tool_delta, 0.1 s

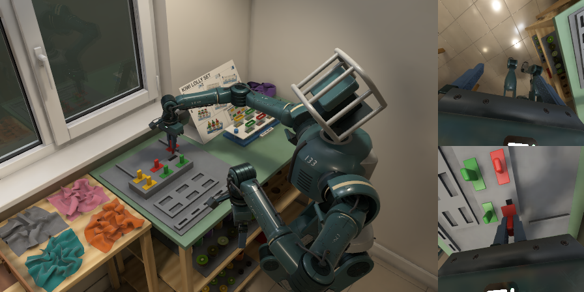R -202 1017 1365, 0 100 0, -75 0 66, 11. L 65 886 771, 0 100 0, -9 0 100, 110. Base. Camera 1136, 0 60 80, 100 0 0

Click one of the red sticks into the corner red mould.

R475500500500500503489 L500500501 B508503514
